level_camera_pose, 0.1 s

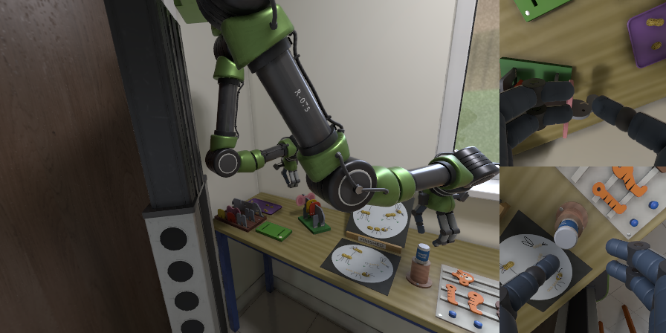R 487 418 577, 0 100 0, 12 0 -99, 43, tips 0 -31 146, 12 30 147, -12 30 147. L 156 408 1032, -2 100 8, -34 -8 94, 15, tips 0 16 129, 12 -16 130, -12 -15 130. Base. Camera 1381, -3 27 96, 100 9 0
R622605394500600500512500401043t500500500i500500500m500500500 L539602508498600508466492594015t500500500i500500500m500500500 B500500500

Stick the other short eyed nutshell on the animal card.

R622605394500600500512500401044 L523603528494600507432490573015
